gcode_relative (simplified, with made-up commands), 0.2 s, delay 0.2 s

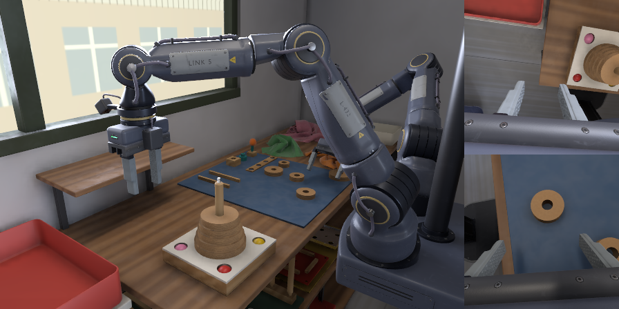R 380 -269 83, 7 57 -82, 99 -11 1, 110. L 433 521 310, -1 0 -100, 4 -100 0, 50. Base. Camera -85 923 591, 57 -75 -34, -80 -60 0

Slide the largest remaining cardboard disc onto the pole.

T1 G91 G1 X-4.0 Y-44.9 Z-9.5 A0.1 B-0.1 C-0.3 S109.9
T2 G91 G1 X0.1 Y-0.3 Z0.1
